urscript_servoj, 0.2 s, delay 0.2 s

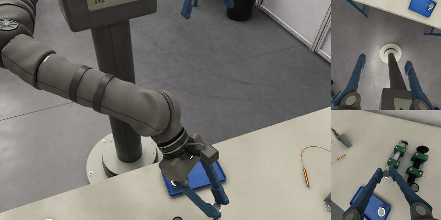R joints 91 17 -103 62 -111 48 11, 794 -37 103, 56 30 -77, 48 -88 0, 20. L joints 103 46 -68 122 -121 143 -154, 374 181 311, 0 0 -100, 0 -100 0, 124. Camera 1003 -263 698, -62 31 -72, 45 89 0
servoj([1.5876, 0.2983, -1.8000, 1.0869, -1.9408, 0.8462, 0.1923]) # right
rq_move(213) # right
servoj([1.7996, 0.7944, -1.1901, 2.1241, -2.1100, 2.5029, -2.6833]) # left
rq_move(0) # left

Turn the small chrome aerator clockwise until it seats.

servoj([1.6565, 0.1585, -1.9432, 1.0880, -2.2717, 1.0669, 0.8810]) # right
rq_move(232) # right
servoj([1.7999, 0.7932, -1.1910, 2.1230, -2.1106, 2.5026, -2.6836]) # left
